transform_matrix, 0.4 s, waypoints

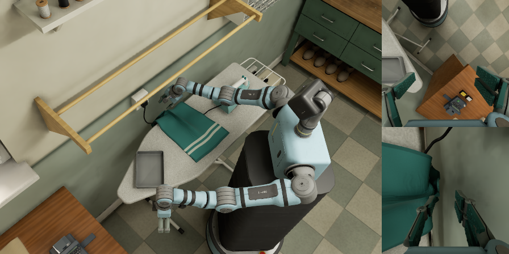R 540 -482 938, 34 -18 -92, 65 -67 36, 43. L 552 212 1078, 0 0 -100, 0 100 0, 120. Camera 568 733 2571, -8 -54 -84, -100 4 7
right matrix: 0.685 0.646 0.335 0.540 0.720 -0.671 -0.179 -0.482 0.110 0.364 -0.925 0.938; gripper: 0.043
left matrix: -1.000 0.000 -0.001 0.552 0.000 1.000 0.000 0.212 0.001 0.000 -1.000 1.078; gripper: 0.120

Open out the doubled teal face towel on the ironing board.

right matrix: 0.695 0.678 0.239 0.538 0.715 -0.688 -0.127 -0.479 0.078 0.259 -0.963 0.974; gripper: 0.050
left matrix: -1.000 0.000 0.000 0.552 0.000 1.000 0.000 0.212 0.000 0.000 -1.000 1.078
